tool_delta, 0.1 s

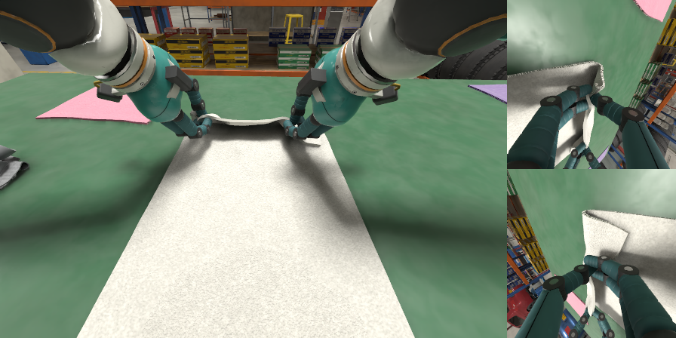R 74 172 314, -25 73 63, 2 66 -75, 0, tips 0 0 144, 12 -2 143, -12 7 147. L -94 171 323, 24 73 64, 1 -66 75, 0, tips 0 5 145, 12 -7 148, -12 -9 143. Base. Head 0 43. Camera 1037, 0 68 73, 100 0 0

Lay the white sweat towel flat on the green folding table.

R503496513505499499500t500520487i500492496m500482491 L503504514495499501500t500478487i500521489m500510496 B500500500
